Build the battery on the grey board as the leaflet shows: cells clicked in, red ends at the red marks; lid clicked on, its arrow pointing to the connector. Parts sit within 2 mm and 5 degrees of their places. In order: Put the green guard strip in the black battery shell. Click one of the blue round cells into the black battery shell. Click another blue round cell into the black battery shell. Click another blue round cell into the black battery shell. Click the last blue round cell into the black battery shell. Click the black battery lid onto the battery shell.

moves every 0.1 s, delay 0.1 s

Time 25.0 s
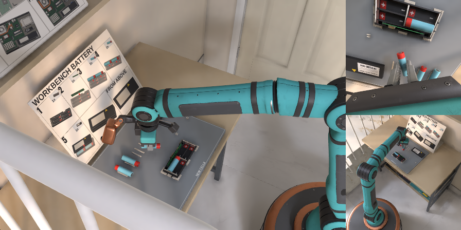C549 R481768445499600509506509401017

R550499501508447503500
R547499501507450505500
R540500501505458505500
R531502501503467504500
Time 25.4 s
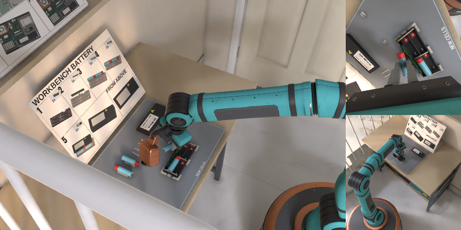C549 R499768445486598515566521428017

R519505501502480502500
R510506501501489501500
R504506500
R502504499
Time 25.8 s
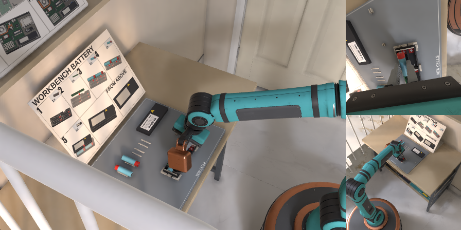C549 R507770446478597513584526453017

hold
hold
R501499500
hold
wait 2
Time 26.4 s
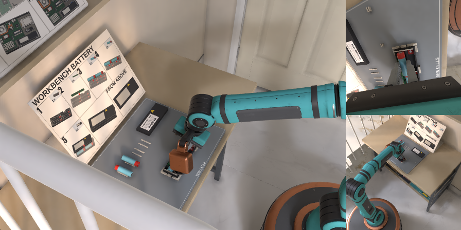C549 R507771445478597512585526454017

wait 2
R500499500
R499500500
R499503500
R500504499
R501505499
hold
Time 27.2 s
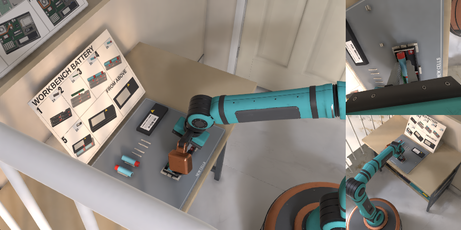C549 R507772445478597512585526453017

hold
hold
R501499500500500500514
R501499500500500500505
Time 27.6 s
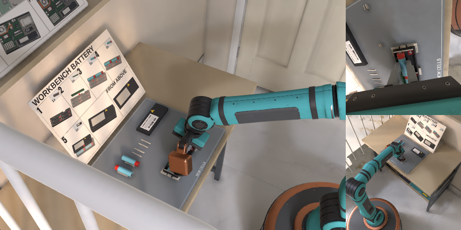C549 R507773445478597512585526454017

hold
hold
R501498500
R501494500
R501490500499500498500
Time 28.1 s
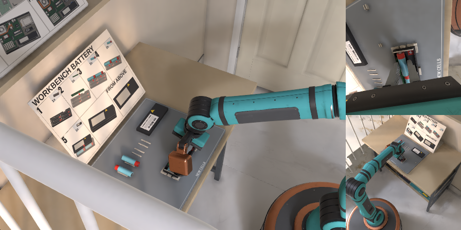C549 R507773445478597512585526454022

R501487500496500492500
R501488500492500486478
R501492500491500483500
R501497500491500485500
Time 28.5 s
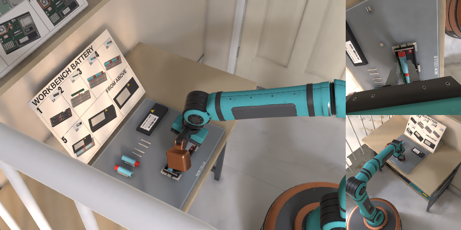C549 R507770445486599508587517453016

R502502499494500490500
R502506500497500495500
R501509499
R501510500
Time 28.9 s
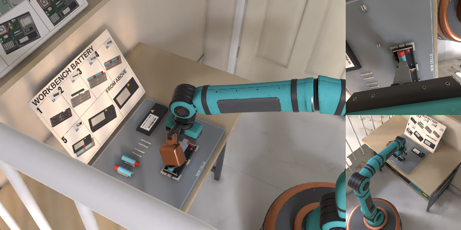C549 R507770445500600500588500452000

R501509500
R501509500
hold
hold
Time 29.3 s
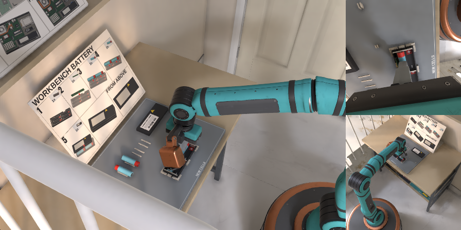C549 R507773445500600500588500452000

R501501500
R500496499500501500500
R495490498500507500500
R487484496500514500530
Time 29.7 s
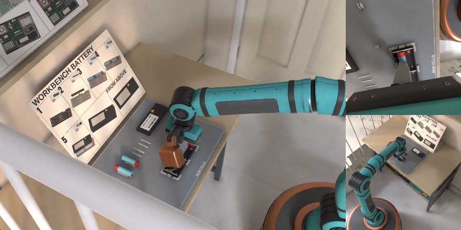C549 R507772445500600500587500451000

R474484493500526500500
R462489491500537500500
R451494489500548500500
R444497487500555500500
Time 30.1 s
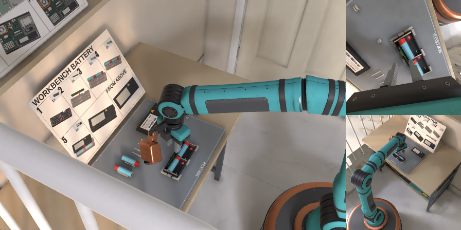C549 R496768443501600500565500424030

R442498486500558501500
R442499486500558501500
R446499487501554501500
R452500489500549501500
